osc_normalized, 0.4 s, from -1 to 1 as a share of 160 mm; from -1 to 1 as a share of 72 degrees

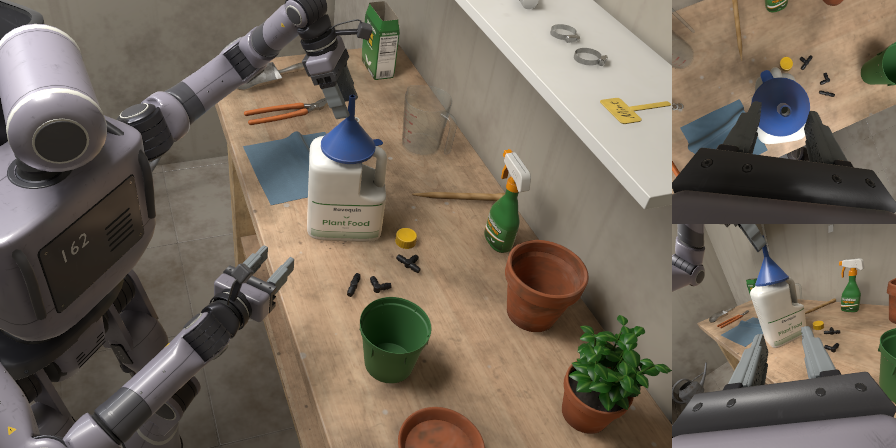R 401 159 1083, 0 100 -7, 100 0 -1, 44. L 359 496 1211, 41 9 -91, 21 -98 0, 56. Camera 858 -580 2001, -31 66 -69, 88 47 5

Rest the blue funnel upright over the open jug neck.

[0.000, 0.000, 0.000, 0.000, 0.000, 0.000, 0.06, -0.277, -0.057, 0.078, 0.013, -0.059, 0.001, -0.19]
